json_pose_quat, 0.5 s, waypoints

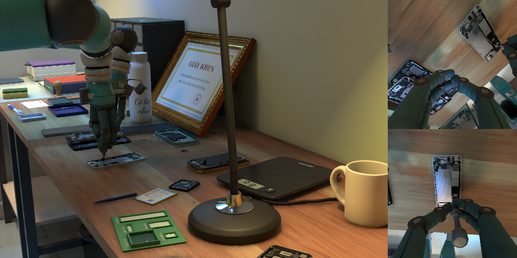R 511 -80 58, 0 -1 -100, 14 -99 1, 3, tips 0 -10 145, 12 9 146, -12 13 145. L 562 49 56, -29 -12 -95, -70 -65 29, 0, tips 0 6 145, 12 -4 146, -12 -3 146. Base. Camera 172 -1256 391, 43 87 -25, 90 -45 -2
{"right": {"position": [0.511, -0.080, 0.058], "rotation": [0.003, 0.997, 0.071, 0.002], "gripper": 0.003, "thumb": [0.000, -0.010, 0.145], "index": [0.012, 0.009, 0.146], "middle": [-0.012, 0.013, 0.145]}, "left": {"position": [0.562, 0.049, 0.056], "rotation": [0.112, 0.903, -0.400, -0.108], "gripper": 0.000, "thumb": [0.000, 0.006, 0.145], "index": [0.012, -0.004, 0.146], "middle": [-0.012, -0.003, 0.146]}, "base": [0.000, 0.000, 0.000]}

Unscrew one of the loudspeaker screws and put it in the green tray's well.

{"right": {"position": [0.511, -0.080, 0.056], "rotation": [0.003, 0.997, 0.071, 0.001], "gripper": 0.000, "thumb": [0.000, 0.012, 0.134], "index": [0.012, -0.001, 0.142], "middle": [-0.012, -0.009, 0.134]}, "left": {"thumb": [0.000, 0.004, 0.144], "index": [0.012, -0.002, 0.145], "middle": [-0.012, -0.002, 0.146]}}
